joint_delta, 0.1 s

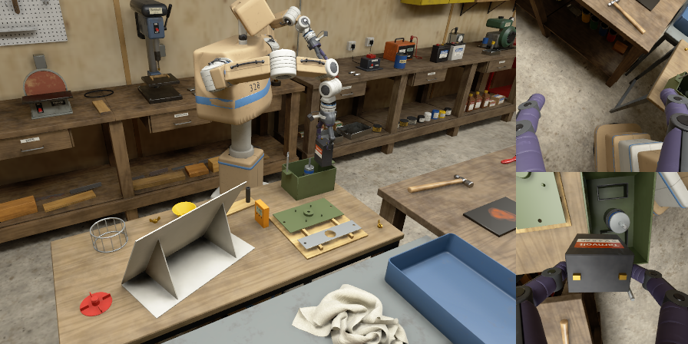R joints 109 8 -114 76 -70 26 27, 443 -128 247, -3 6 -100, -67 74 6, 63, tips 0 -43 146, 0 37 147. L joints 66 121 -31 140 -58 24 -131, 295 429 434, 65 -19 -73, -2 -97 24, 126, tips 0 75 146, 0 -74 147. Torso joints 671. Base. Camera 747 -1579 924, -33 80 -49, 92 39 1

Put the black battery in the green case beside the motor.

R491421495457509518490485t500530493i500457484 L502500497502501498500500 T501 B500500500
